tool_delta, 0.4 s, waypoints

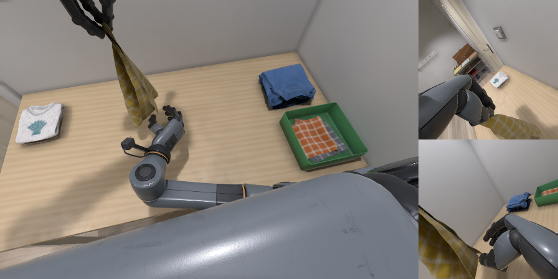R -148 482 334, -48 34 81, 85 -1 52, 26, tips 16 25 124, 25 68 125, 6 68 124, -14 68 121. L -222 246 400, 0 100 0, 100 0 4, 0, tips 15 -40 123, 23 -47 124, 6 -52 126, -13 -48 121. Base. Camera 667, 0 89 46, 100 0 0

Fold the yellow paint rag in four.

R507504519500500500501t500500500i500500500m500500500r500500500 L500500500t505475489i499513493m500511494r500499500 B500500500
